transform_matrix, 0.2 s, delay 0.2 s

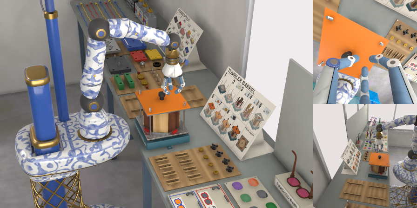R 429 -18 269, 2 2 -100, -9 -100 -3, 28, tips 0 -24 145, 18 10 145, -19 11 145. Base. Camera -224 -1748 1349, 27 80 -53, 95 -32 0
matrix: 0.996 -0.090 0.016 0.429 -0.090 -0.996 0.024 -0.018 0.014 -0.026 -1.000 0.269; gripper: 0.028; thumb: 0.000 -0.024 0.145; index: 0.018 0.010 0.145; middle: -0.019 0.011 0.145
base: 0.000 0.000 0.000

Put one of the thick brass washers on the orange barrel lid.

matrix: 0.996 -0.086 0.010 0.485 -0.086 -0.996 0.007 -0.105 0.009 -0.008 -1.000 0.229; gripper: 0.034; thumb: 0.000 -0.025 0.146; index: 0.022 0.012 0.147; middle: -0.021 0.013 0.146
